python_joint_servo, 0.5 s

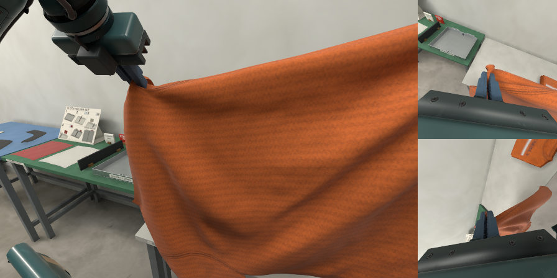R joints 140 44 -79 79 -72 91 -87, 459 -200 1512, 67 38 -64, -42 -53 -74, 4. L joints 153 67 -91 119 -88 110 64, 359 333 1398, 72 26 -64, 34 -94 0, 5. Torso joints 456. Base. Head 28 22. Camera 111 44 1422, 82 44 -38, 47 -88 0
right.servo_j([2.440, 0.767, -1.372, 1.375, -1.257, 1.586, -1.519])
right.gripper.move(0.004)
left.servo_j([2.672, 1.163, -1.590, 2.083, -1.542, 1.914, 1.116])
left.gripper.move(0.005)
torso.move(0.456)
base.move(0.000, 0.000, 0.000)
head.move(0.490, 0.386)

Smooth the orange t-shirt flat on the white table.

right.servo_j([2.364, 0.854, -1.384, 1.576, -1.287, 1.526, -1.452])
right.gripper.move(0.001)
left.servo_j([2.619, 1.206, -1.609, 2.123, -1.534, 1.911, 1.149])
left.gripper.move(0.007)
